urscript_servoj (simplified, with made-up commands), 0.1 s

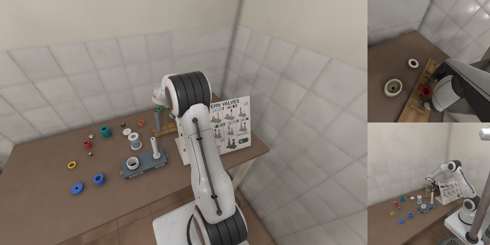R joints 2 36 94 -64 68 97, 662 -153 30, 0 0 -100, 0 -100 0, 23, tips 22 35 177, 22 98 178, 9 62 99, -14 57 88, -31 57 80. Torso joints 519. Base. Camera 16 124 737, 64 -28 -71, -40 -92 0
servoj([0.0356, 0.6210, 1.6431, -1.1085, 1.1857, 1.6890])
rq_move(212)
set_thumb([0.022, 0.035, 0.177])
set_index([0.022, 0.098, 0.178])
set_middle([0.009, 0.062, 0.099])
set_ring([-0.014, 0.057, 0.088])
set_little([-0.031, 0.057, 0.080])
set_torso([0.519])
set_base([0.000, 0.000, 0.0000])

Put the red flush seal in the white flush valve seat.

rq_move(240)
set_thumb([0.022, 0.039, 0.176])
set_index([0.022, 0.095, 0.178])
set_middle([0.009, 0.062, 0.097])
set_ring([-0.014, 0.058, 0.087])
set_little([-0.030, 0.057, 0.078])
set_base([0.000, 0.000, -0.0002])
